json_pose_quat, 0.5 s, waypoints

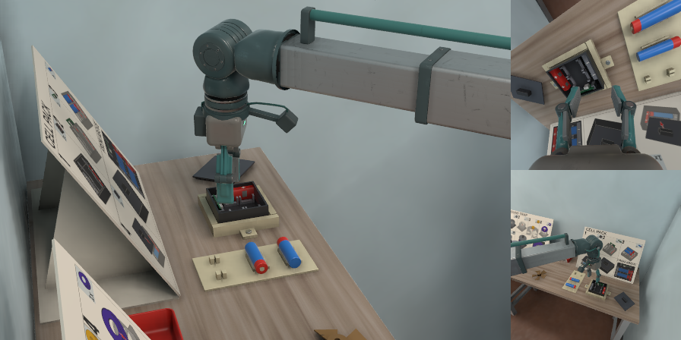R 642 586 80, 10 1 -100, -92 39 -9, 53. Camera -501 826 662, 88 -22 -43, -26 -97 -4
{"arm": {"position": [0.642, 0.586, 0.080], "rotation": [0.043, -0.554, 0.831, -0.024], "gripper": 0.053}}

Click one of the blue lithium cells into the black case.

{"arm": {"position": [0.540, 0.578, 0.072], "rotation": [0.185, -0.082, 0.979, -0.014], "gripper": 0.031}}
